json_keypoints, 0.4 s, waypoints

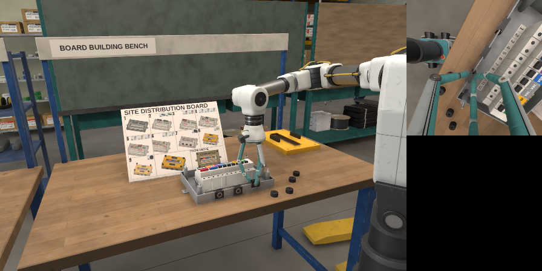R 426 -53 43, -5 5 -100, 88 -46 -7, 8, tips 0 -19 200, 5 2 200, -6 1 200. Base. Camera -21 723 497, 63 -72 -30, -76 -65 -3
{"arm": {"points": [432.3, -58.7, 162.9, 413.5, -46.7, 44.2, 438.4, -59.6, 42.3], "thumb": [0.0, -19.5, 200.4], "index": [5.1, 1.7, 199.9], "middle": [-6.4, 1.3, 200.0]}, "base": [0.0, 0.0, 0.000]}

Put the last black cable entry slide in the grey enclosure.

{"arm": {"points": [432.5, -58.3, 151.3, 417.6, -48.2, 32.2, 435.3, -57.3, 30.9], "thumb": [0.0, -9.1, 197.7], "index": [-1.0, -7.0, 196.3], "middle": [-0.1, -6.9, 196.7]}, "base": [0.0, -0.1, 0.000]}
